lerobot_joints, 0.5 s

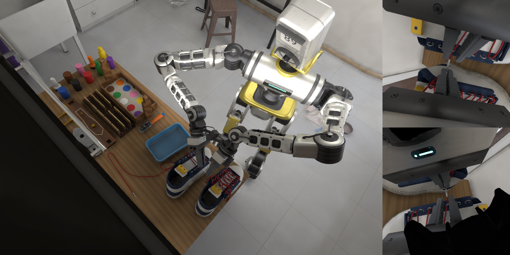R joints 68 64 -78 125 52 -44 -18, 473 -139 930, 61 48 -64, 77 -17 61, 13. L joints 108 0 -115 95 65 -59 4, 490 -92 926, 59 -18 -79, -77 18 -61, 3. Torso joints 372. Base. Camera 823 -51 1859, -45 -19 -87, -48 88 5
{"right_j1.pos": 67.8, "right_j2.pos": 63.6, "right_j3.pos": -78.3, "right_j4.pos": 125.4, "right_j5.pos": 51.8, "right_j6.pos": -43.6, "right_j7.pos": -18.0, "right_grip.pos": 12, "left_j1.pos": 107.8, "left_j2.pos": 0.5, "left_j3.pos": -114.8, "left_j4.pos": 95.5, "left_j5.pos": 64.6, "left_j6.pos": -58.5, "left_j7.pos": 4.2, "left_grip.pos": 3, "t1.pos": 372.2, "forward.pos": 0.0, "left.pos": 0.0, "turn_left.pos": 0.0}

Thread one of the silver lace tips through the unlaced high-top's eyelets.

{"right_j1.pos": 67.0, "right_j2.pos": 62.9, "right_j3.pos": -78.4, "right_j4.pos": 124.2, "right_j5.pos": 51.8, "right_j6.pos": -41.0, "right_j7.pos": -19.1, "right_grip.pos": 12, "left_j1.pos": 109.0, "left_j2.pos": 0.8, "left_j3.pos": -113.7, "left_j4.pos": 97.5, "left_j5.pos": 65.4, "left_j6.pos": -60.0, "left_j7.pos": 5.1, "left_grip.pos": 0, "t1.pos": 372.2, "forward.pos": 0.0, "left.pos": 0.0, "turn_left.pos": 0.0}
